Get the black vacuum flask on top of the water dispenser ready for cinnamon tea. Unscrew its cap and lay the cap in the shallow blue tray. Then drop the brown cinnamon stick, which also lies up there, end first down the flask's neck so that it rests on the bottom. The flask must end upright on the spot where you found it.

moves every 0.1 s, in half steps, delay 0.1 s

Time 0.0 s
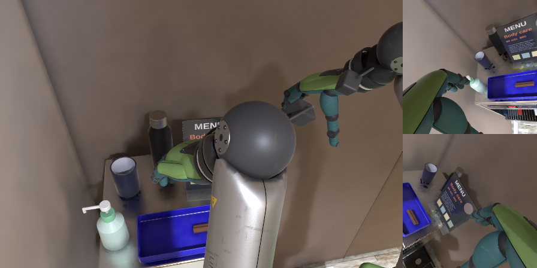C540 R548595374500600500437500578096t515488623i521606624m504606625r487607622l472604602e613615354 L496595332500600500563500422096t515512623i521394624m504394625r487393622l472396602e502615264

hold
L493508514501498498500
L482518535505498495500
L470530559510496491500
L460540578515492488500
L456546587521492484500e453522512
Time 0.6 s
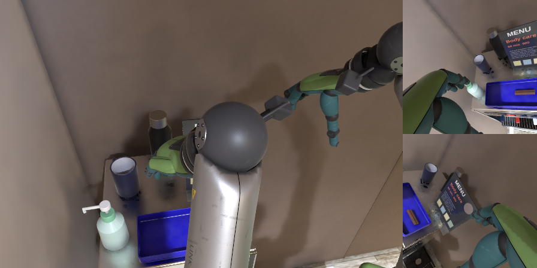C540 R548595374500600500437500578096t515488623i521606624m504606625r487607622l472604602e613615354 L490601344506600507565501424096t515512623i521394624m504394625r487393622l472396602e495618268

L457548589522490482500
L456546587524488480500
L457546589526488479500
L455548590528488479500e451530510
L454550588530488478500e454532507
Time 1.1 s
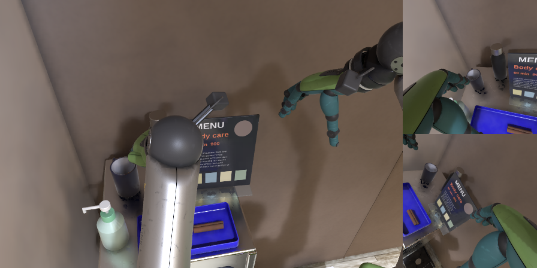C540 R548595374500600500437500578096t515488623i521606624m504606625r487607622l472604602e613615354 L480612367520594527572504431096t515512623i521394624m504394625r487393622l472396602e485623271

L456550587531488476500e455534511
L456550587529486476500
L456550587529486476500
L457548589529488476500
L455550590527488477500e474536535
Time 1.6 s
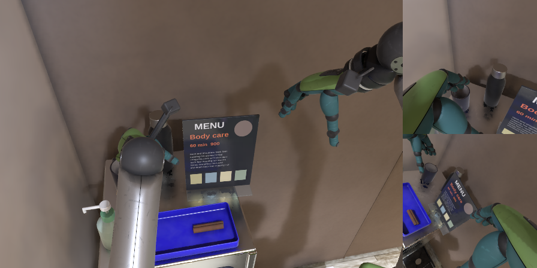C540 R548595374500600500437500578096t515488623i521606624m504606625r487607622l472604602e613615354 L468625391535577554581504442096t515512623i521394624m504394625r487393622l472396602e473633276

L455550590526488479500e483532539
L458548589524488482500
L458548589521490484500
L463544582517492487500
L471534565514494490500
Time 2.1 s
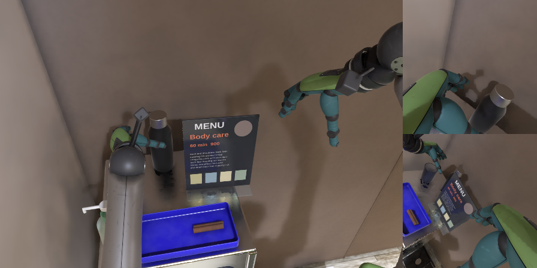C540 R548595374500600500437500578096t515488623i521606624m504606625r487607622l472604602e613615354 L457638416541557571587501450096t515512623i521394624m504394625r487393622l472396602e468643289

L479520540509496494500
L490510517
hold
L502500500500498500500
hold
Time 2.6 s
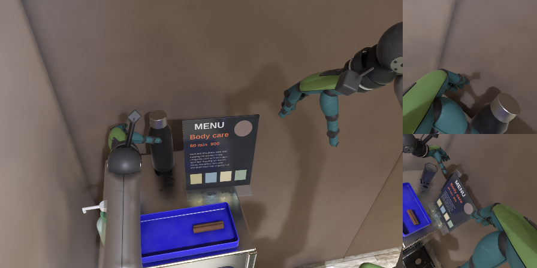C540 R548595374500600500437500578096t515488623i521606624m504606625r487607622l472604602e613615354 L453642424541552575588500452096t515512623i521394624m504394625r487393622l472396602e468649296

hold
L502502501
L510512514
L519526528e513502519
L530542544e518506531
L536550553e520512538
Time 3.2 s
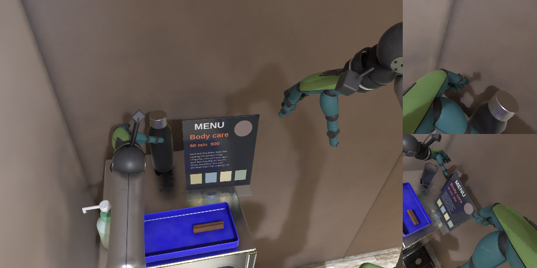C540 R548595374500600500437500578096t515488623i521606624m504606625r487607622l472604602e613615354 L455644427541552575588500453096t515512623i521394624m504394625r487393622l472396602e469649298

L532550552e519516541
L524540546e518516537
L517532533
L515524525
L507512513
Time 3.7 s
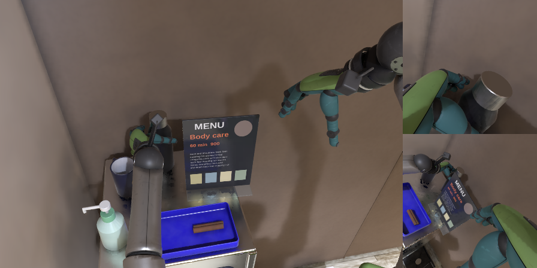C540 R548595374500600500437500578096t515488623i521606624m504606625r487607622l472604602e613615354 L463657440541552575588500453096t515512623i521394624m504394625r487393622l472396602e474653309

hold
L500500500
Lt500498501i500502501m500503500r500503500l500502501
Lt500496501i500505501m500505500r500505500l500503502
Lt500496501m500505500r500505500
Lt500494501i500506500m500505500r500505500
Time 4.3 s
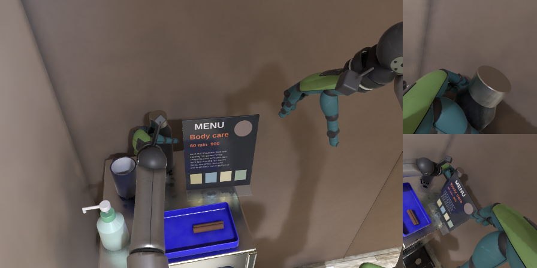C540 R548595374500600500437500578096t515488623i521606624m504606625r487607622l472604602e613615354 L464658441541552575588500453096t515509624i521398625m504398625r488397622l472398604e475653310

Lt500494500i500505500m500505500r500505500l500503502
Lt500495500i500505500m500505500r500505500l500504502
Lt500496500i500505500m500505500r500505500
Lt500495500i500505500m500505500r500505500l500502501
Lt500495500i500505500m500505500r500505500l500502501
